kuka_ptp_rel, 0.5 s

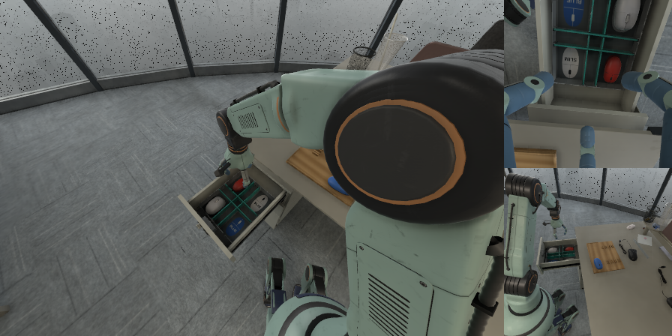R joints -40 22 99 -9 50 14, 369 315 311, -1 1 -100, 86 52 0, 80, tips 0 -48 146, 41 24 146, -42 23 146. Torso joints 146. Base. Head 9 57. Camera 53 221 845, 54 9 -84, 16 -99 0

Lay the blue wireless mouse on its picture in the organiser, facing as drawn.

PTP_REL {A1 16.03, A2 -7.26, A3 9.85, A4 2.99, A5 -4.15, A6 3.21}
GRIP(79.8)
